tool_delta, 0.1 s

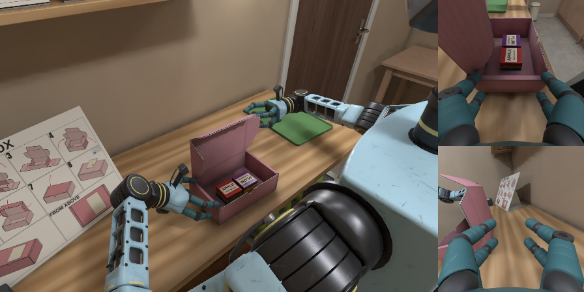R 121 534 852, -88 6 -48, -46 15 87, 45, tips 18 -31 131, 19 31 131, -19 30 131, -19 -31 131. L -48 592 533, 63 60 50, 61 1 -79, 94, tips 20 55 130, 19 -55 131, -19 -54 132, -19 54 132. Base. Camera 659, 0 61 79, 100 -1 0

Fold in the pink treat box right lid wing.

R499502501500500500500t500500500i500500500m500500500r500500500 L493500506500498498498t498499500i500502501m500501500r500499500 B500500500
